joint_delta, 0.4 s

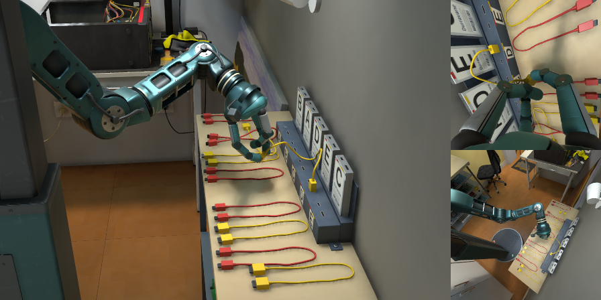R joints 53 27 79 -64 -89 -102, 244 -483 101, -25 -36 -90, 69 59 -42, 21, tips 0 22 125, 16 9 151, -15 9 151. Torso joints 670. Base. Camera -807 -291 688, 87 -9 -48, -10 -99 0

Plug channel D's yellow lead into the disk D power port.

R505473562453653437485t500500499i478487487m522488486 B500500500
